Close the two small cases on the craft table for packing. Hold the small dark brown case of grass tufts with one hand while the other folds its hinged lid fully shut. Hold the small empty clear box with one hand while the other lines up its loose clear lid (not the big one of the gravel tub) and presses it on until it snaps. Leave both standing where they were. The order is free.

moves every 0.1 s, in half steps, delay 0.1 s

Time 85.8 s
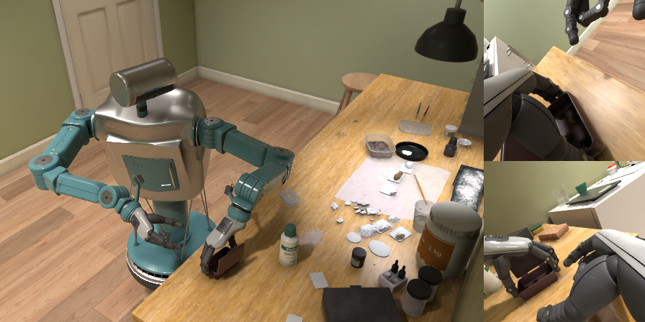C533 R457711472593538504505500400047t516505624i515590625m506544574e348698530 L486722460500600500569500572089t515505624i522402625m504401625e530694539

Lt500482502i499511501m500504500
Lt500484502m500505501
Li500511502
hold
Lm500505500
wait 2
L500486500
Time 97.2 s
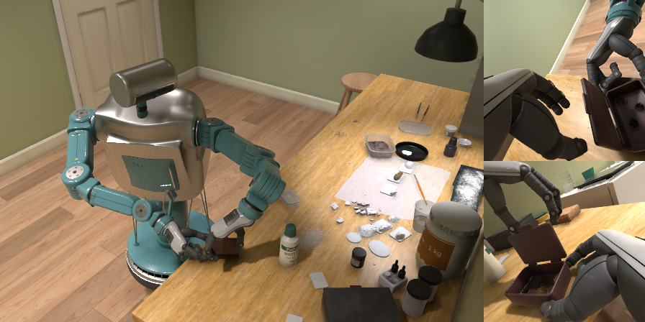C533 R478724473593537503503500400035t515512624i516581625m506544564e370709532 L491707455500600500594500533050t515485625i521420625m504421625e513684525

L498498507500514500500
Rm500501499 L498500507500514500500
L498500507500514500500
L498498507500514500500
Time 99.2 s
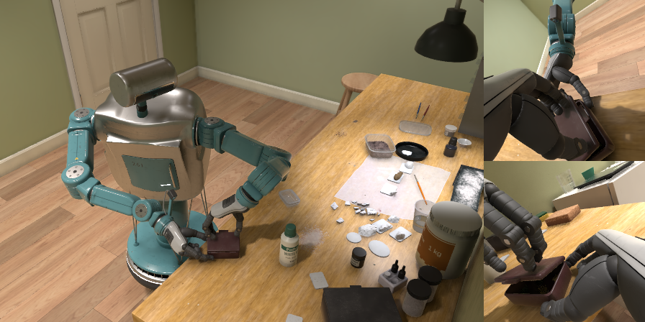C533 R478724473593537503503500400036t515512624i516581625m506545563e370709532 L489712477500600499600500502050t515485625i521420625m504421625e528692536

L500522511
L500520506
L501520501
L501526499i501500501
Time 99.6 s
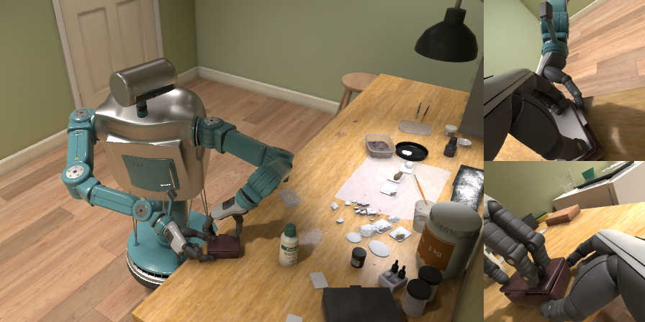C533 R478724473593537503503500400036t515512624i516581625m506545563e370709533 L489715478500600499600500502050t514486624i520421625m504421625e530694538

L501532499
L503536497m500499500
L503538497
Lt502499500
L503532497
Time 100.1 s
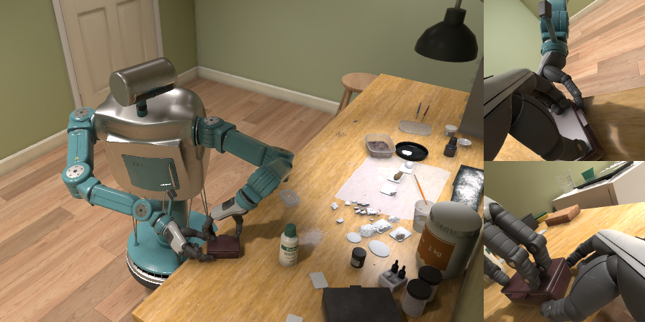C533 R478724473593537503503500400036t515512624i515581625m506545563e371709533 L489715478499600498600501502051t514487624i521422625m504421625e530694538

L504520499t502498500
L504504499
L503486497t502498501i501498501
L501472499
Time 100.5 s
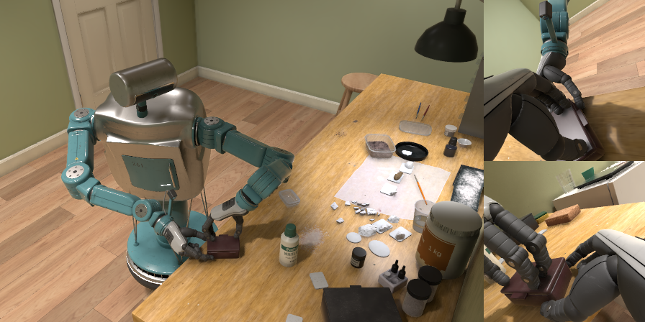C533 R478724473593537503503500400036t515512624i516581625m506545563e370709532 L489715478500600500600500502050t516486624i521420626m504420625e529694537

L500466500t499500500i500500499
L500478500i499501499
L500492500
hold
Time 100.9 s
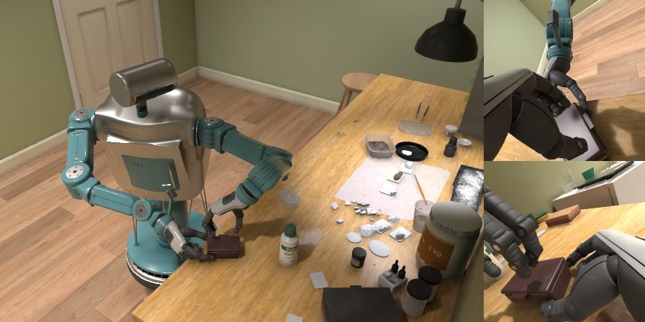C533 R478724473593537503503500400036t516512624i516581625m506545563e370709532 L489710478500600500600500502050t515485624i521420625m504420625e528692537

R500500500
hold
Rt501510499i500490499 L500500497t500506500i500494500m500495500
Rt501500500i500499500 L499502496t500512500i500489500m500489500
Rt500499500i500501500 L499504496t500516500i500485500m500484500
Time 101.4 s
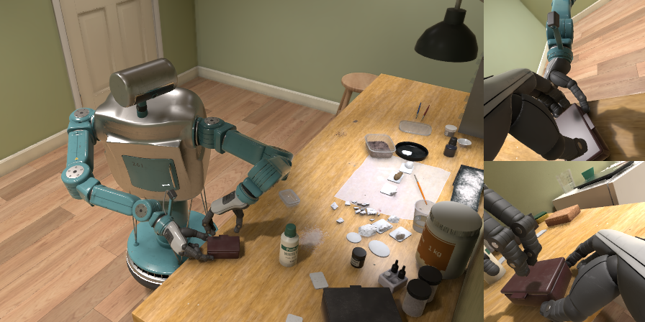C533 R478724473593537503503500400036t516512624i515581625m506545563e370708532 L489710478500600500600500502056t515488624i521417625m504418625e528692536

Rt500499500i501502500 L499504496t500518500i500483500m500483500
R494498500t500499500 L499504493t500516499i500485499m500484500
R487496498t500498500i500502500 L497504491t500510498
R479490498t500492500i500508500m500499504 L499504493
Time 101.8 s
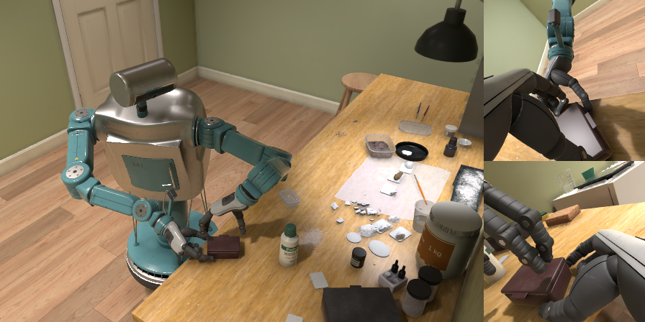C533 R478724473593537503503500400040t516510624i516584625m506545563e369708532 L489710477500600500600500502096t515509624i521396625m504397625e527692535

R473484501i499508500m500499506 L497504494i500499500
R470474501m500500507 L497504494
R473462501m500500506 L497504494
R477452499m500500505 L499502496
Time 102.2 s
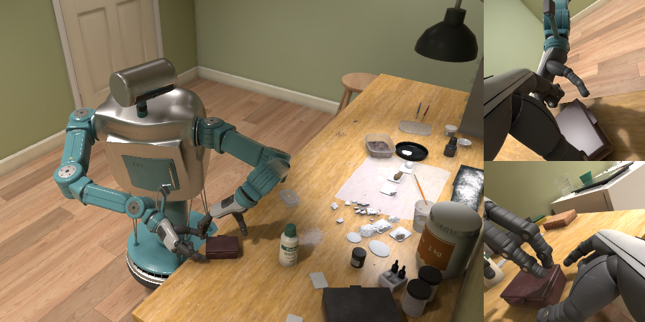C533 R472719473593537503503500400050t516502624i515591625m506544569e363706531 L488711475500600500600500502096t515512623i521396625m504394625e526692535

R477450499m500500504 L500502497
R475460499
R473472498m500500501
R476484498
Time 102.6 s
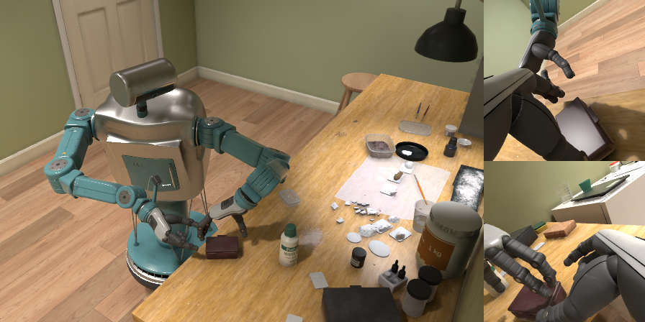C533 R467710473593537503503500400051t516502624i515591625m506544574e357700530 L488711475500600500600500502096t515512623i521396625m504394625e526692534

R480490499e480486499
R487496501 L500508500
R496498501 L500522500
R500502500 L500532500
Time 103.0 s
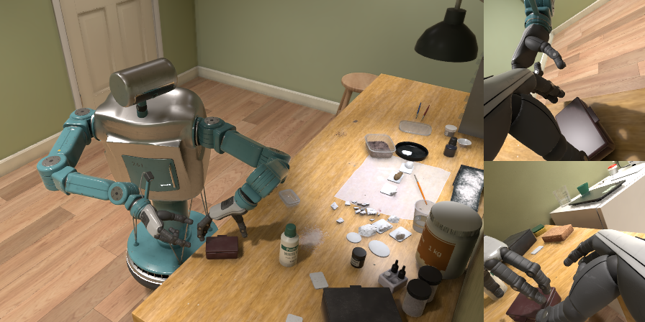C533 R463708473593537503503500400051t516502624i515591625m506544574e354698530 L488713475500600499600500502096t515512623i521396625m504394625e526693535

L499536499e508508506
L499532499
L500526500
L501520501
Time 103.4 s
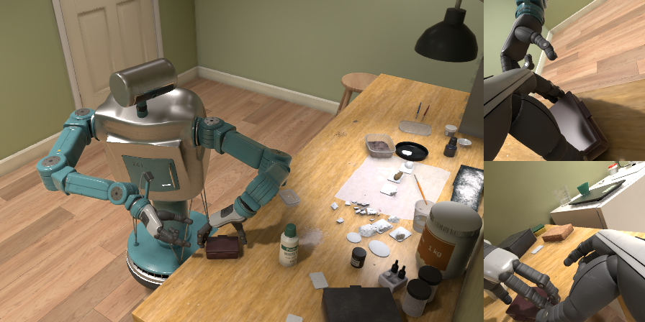C533 R463708473593537503503500400051t516502624i515591625m506544574e354698530 L488720475500600500600500502096t515512623i521396625m504394625e528695536

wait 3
Li500498499
hold
Li500497499
hold
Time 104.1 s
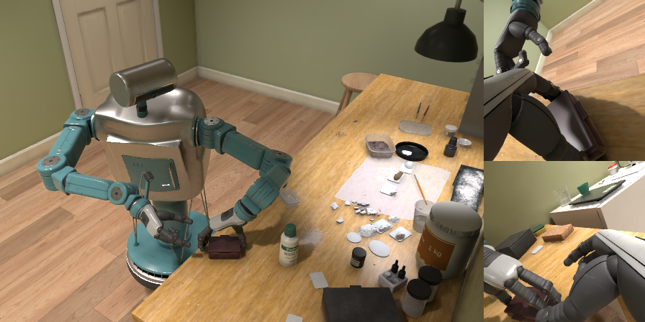C533 R463708473593537503503500400051t516502624i515591625m506544574e354698530 L488721475500600500600500502096t515512623i521396625m504394625e528696536

Lt500494502i500499500m500504500
Li500501500m500505500
Li500501500m500505500
Lt500498500m500505500
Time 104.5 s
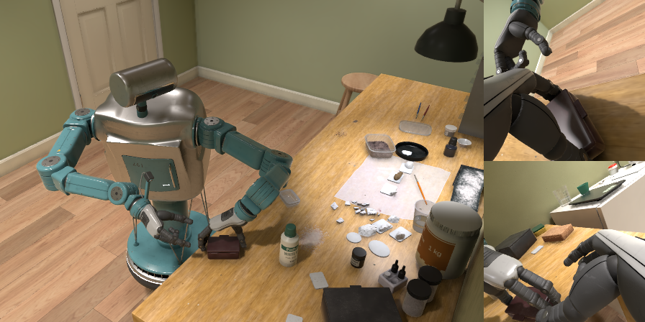C533 R463708473593537503503500400051t516502624i515591625m506544574e354698530 L488721475500600500600500502096t515509624i521395624m504398625e528696536

Lm500505500
Lt500499500i500505501m500501500
Lt500493502i500509502m500501500
Lt500487503i500511503m500502501
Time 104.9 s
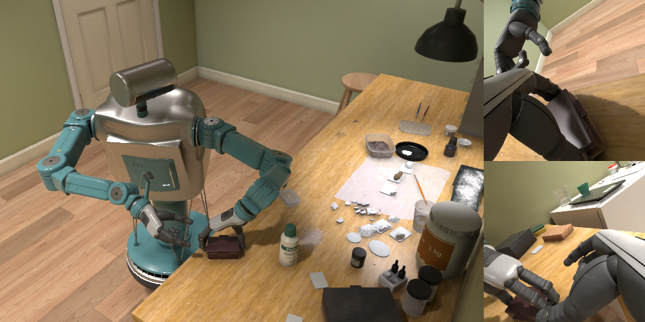C533 R463708473593537503503500400051t516502624i515591625m506544574e354698530 L488721475500600500600500502094t515508624i521398625m504401625e528696536

Lt500485503m500504501
Li500509502
hold
Lt501487502
Lm500504500
L500498500
L500484500
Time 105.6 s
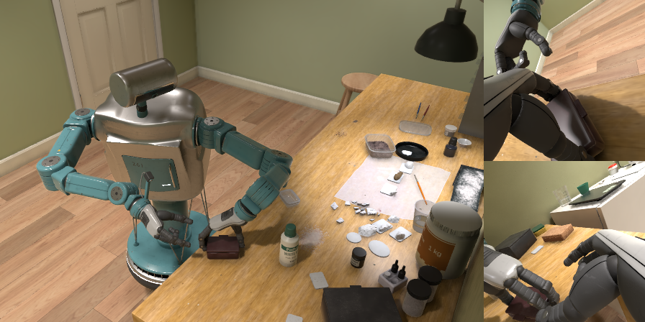C533 R463708473593537503503500400051t516502624i515591625m506544574e354698530 L488721475500600500600500502090t515505625i521400625m504401626e528696536

L500470497500498500500
L499466490500488500500
L498474486500478500500
L496486482500470500500
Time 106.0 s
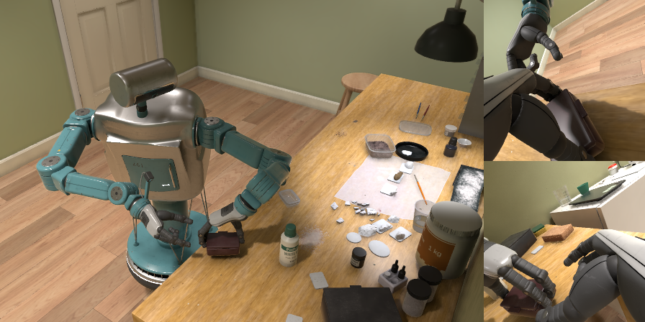C533 R463708473593537503503500400051t516502624i515591625m506544574e354698530 L488715473500600500599500510090t515505625i521400625m504401626e527693535

L496496479500466500500
L498502477500466500500
L498504477500466500500
L496502479500464500500
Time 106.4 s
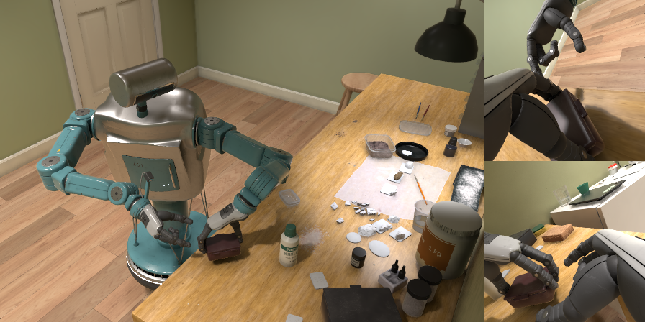C533 R463708473593537503503500400051t516502624i515591625m506544574e354698530 L487715468500600500594500535090t515505625i521400625m504401626e528693536

L496502479499464499500
L496502479497466500500
L496502479499466501500e506494506
L498502477500466500500
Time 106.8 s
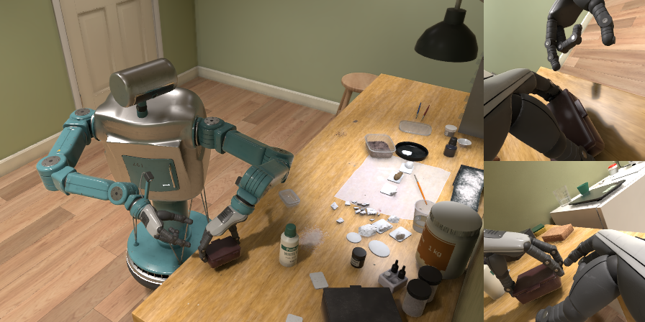C533 R463708473593537503503500400051t516502624i515591625m506544574e354698530 L486716464500600500582500558090t515505625i521400625m504401626e529693538

L498504480500470500500
L496518484500478500500
L499528490500484500500
L500528497
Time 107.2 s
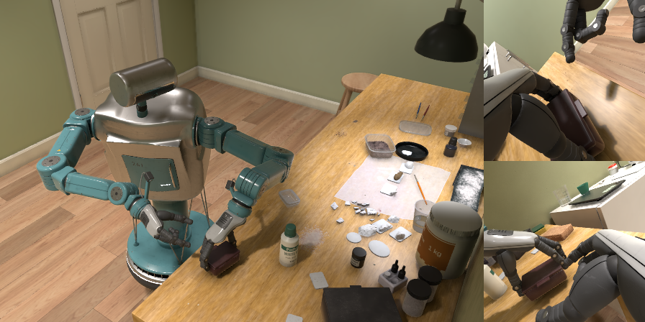C533 R463708473593537503503500400051t516502624i515591625m506544574e354698530 L486719460500600500570500571090t515505625i521400625m504401626e530694538

L500522500
hold
L500504500
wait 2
R493500498t499496500i500504500 Lt500492501i499505501m500503500
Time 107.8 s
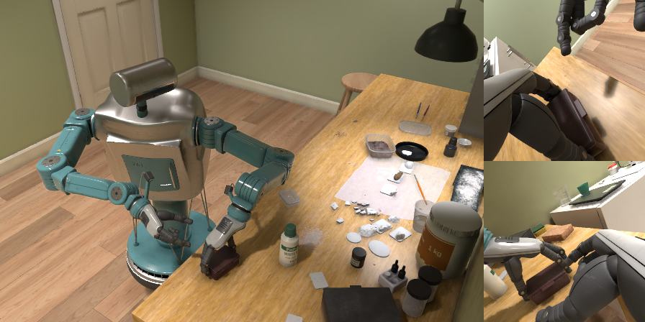C533 R463708473593537503503500400051t516502624i515591625m506544574e354698530 L486721460500600500569500572090t515505625i521400625m504401626e530695539

R485500495t499495500i500505500 Lt500498500i500501500m500501500
R475500494 Lt500501500i500499500m500499500
R469498494t500498500 L500500500t500502500i500499500m500498500
R463494496 L500488500t500502500i500498500m500498500
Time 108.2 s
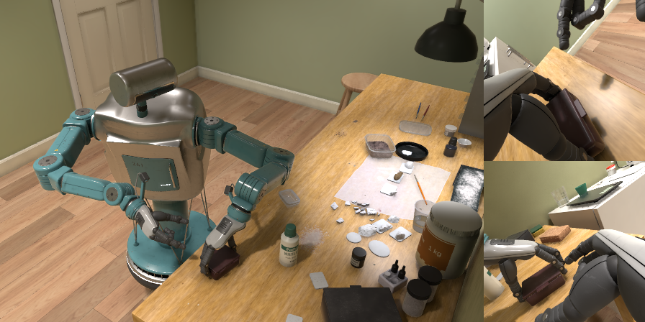C533 R458708472593537503503500400058t515497624i515596625m506544574e350698530 L486721460500600500569500572095t515508624i521397625m504400626e530695539

R462486500 L500474500t500501500i500499500m500497500
R470470509 L500454503t500501500i500498500m500497500
R483456517 L500438506t500501500
R495456521 L502430514m500498500
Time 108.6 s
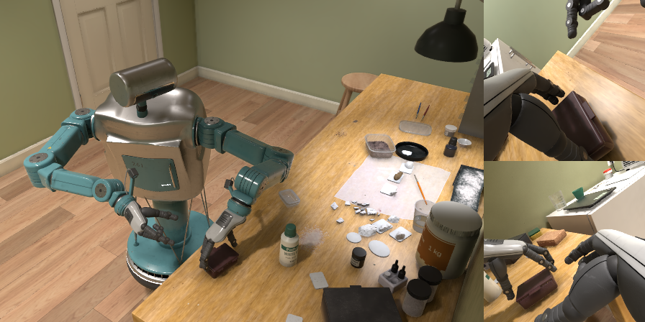C533 R452702473593537503503500400059t515497624i515596625m506544574e344694531 L486713461500600500570500572096t515510624i521395624m504396626e529692537

R499460520 L504428521t500501500
R502466517 L504432527e504470510
R502472514 L504444527t500501500
R501482510 L504460521
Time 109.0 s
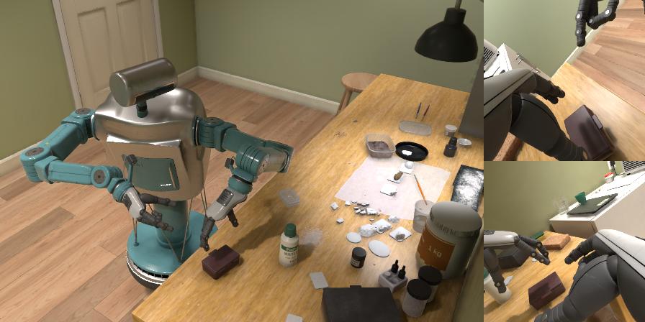C533 R452695477593537503503500400059t515497624i515596625m506544574e342690531 L487699466500600500569500572096t515511623i521396625m504395626e529686538

R501488507 L501474513
R500492503 L500486506
hold
hold
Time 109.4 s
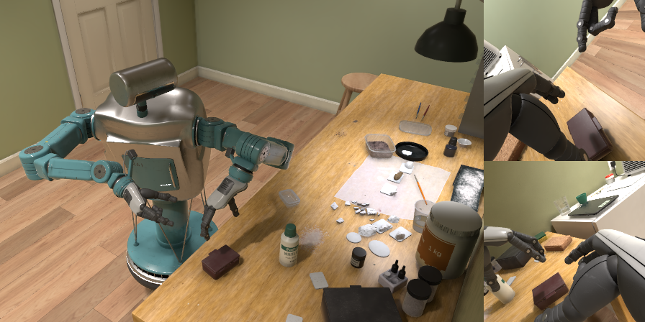C533 R453693478593537503503500400059t515497624i515596625m506544574e342689531 L487695468500600500570500572096t515511623i521396625m504395626e529685539

hold
hold
hold
hold
